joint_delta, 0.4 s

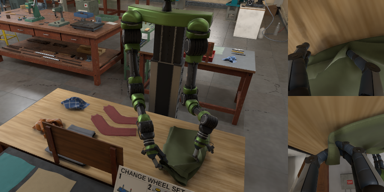R joints -33 29 61 3 -36 -131, 627 226 851, 2 65 -76, -100 5 1, 0, tips 0 -9 146, 12 6 147, -12 7 148. L joints 30 -1 109 25 -86 116, 454 412 831, -3 21 -98, 82 -55 -14, 94, tips 0 38 146, 12 -74 147, -12 -74 147. Torso joints 627. Base. Camera 1465 406 1832, -79 -30 -53, -37 93 3

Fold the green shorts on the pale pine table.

R500500500500500500500t500530481i500476486m500473485 L517458543488503483488t500499500i500500500m500500500 B500500500
